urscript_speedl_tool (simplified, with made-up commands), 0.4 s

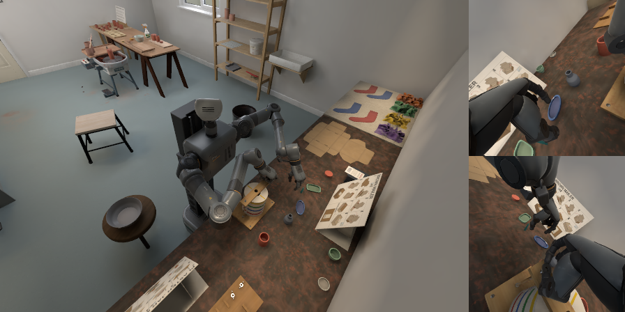R 225 915 689, -2 100 1, 97 2 -26, 8, tips 17 28 108, 25 62 109, 6 44 66, -13 41 59. L 401 971 705, 0 100 -1, -43 1 90, 31, tips 17 -14 123, 26 -78 125, 6 -44 75, -13 -40 66. Base. Camera 1859, 3 72 69, 100 -4 0

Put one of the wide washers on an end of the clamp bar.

right: speedl(in_tool([0.000, 0.002, 0.020, 0.00, 0.00, 0.00]), a=5)
right: rq_move(255)
right: set_thumb([0.000, 0.000, 0.000])
right: set_index([0.000, 0.000, 0.000])
right: set_middle([0.000, 0.000, 0.000])
right: set_ring([0.000, 0.000, 0.000])
left: speedl(in_tool([0.000, 0.000, 0.000, 0.00, 0.00, 0.00]), a=5)
left: rq_move(173)
left: set_thumb([0.000, 0.000, 0.000])
left: set_index([0.000, 0.000, 0.000])
left: set_middle([0.000, 0.000, 0.000])
left: set_ring([0.000, 0.000, 0.000])
set_base([0.000, 0.000, 0.000])
